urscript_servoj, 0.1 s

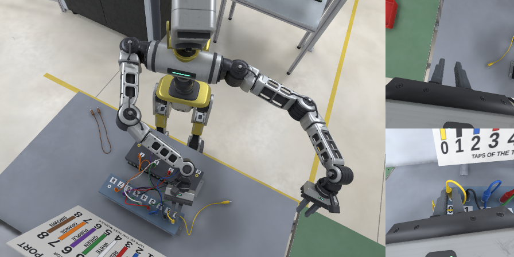R joints 84 -10 -108 60 -152 66 98, 631 90 147, 87 -3 -49, -4 -100 0, 11. L joints 76 74 -64 61 -84 74 -32, 516 568 226, 48 -14 -86, -28 -96 0, 23. Torso joints 473. Base. Camera 717 92 1102, -46 0 -89, -19 98 9
servoj([1.4590, -0.1687, -1.8929, 1.0458, -2.6527, 1.1548, 1.7130]) # right
rq_move(228) # right
servoj([1.3344, 1.2995, -1.1168, 1.0619, -1.4593, 1.2856, -0.5651]) # left
rq_move(201) # left
set_torso([0.473])
set_base([0.000, 0.000, 0.0000])

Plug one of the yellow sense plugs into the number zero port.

servoj([1.4459, -0.1732, -1.8993, 1.0323, -2.6626, 1.1459, 1.7192]) # right
rq_move(255) # right
servoj([1.3348, 1.2987, -1.1169, 1.0612, -1.4598, 1.2859, -0.5651]) # left
set_base([0.000, 0.000, 0.0003])
